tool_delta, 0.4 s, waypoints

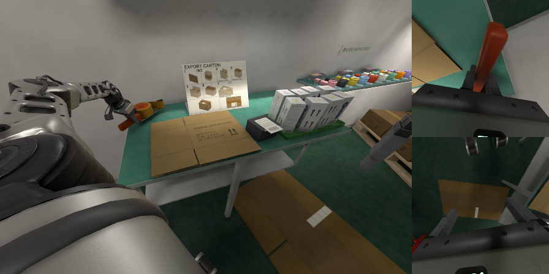R 312 178 104, 0 100 0, -74 0 67, 110. L -387 412 625, 14 94 31, -93 1 38, 22. Base. Head 42 40. Camera 461, 0 64 76, 100 0 0

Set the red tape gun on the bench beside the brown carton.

R500499500 L510501526499499500480 B500500500 E499500
